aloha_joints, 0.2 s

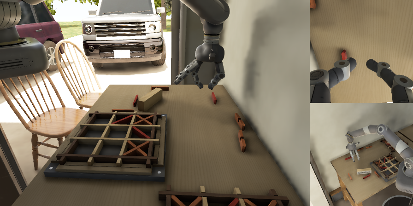R joints 39 68 38 62 -60 74 -155, 719 -241 97, -2 1 -100, -68 74 2, 19, tips 0 -22 176, 30 125 157, 0 20 178, -30 124 157. Torso joints 881. Base. Camera 92 -755 396, 51 74 -44, 82 -58 -3
[0.681, 1.190, 0.667, 1.081, -1.055, 1.298, -2.697, 0.12, 0.000, -0.022, 0.176, 0.030, 0.125, 0.157, 0.000, 0.020, 0.178, -0.030, 0.124, 0.157, 0.881, 0.000, 0.000, 0.000]

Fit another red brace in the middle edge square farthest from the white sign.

[0.594, 1.288, 0.644, 0.856, -1.072, 1.383, -2.843, 0.12, 0.000, -0.022, 0.176, 0.030, 0.124, 0.157, 0.000, 0.020, 0.178, -0.030, 0.124, 0.157, 0.881, 0.000, 0.000, 0.000]
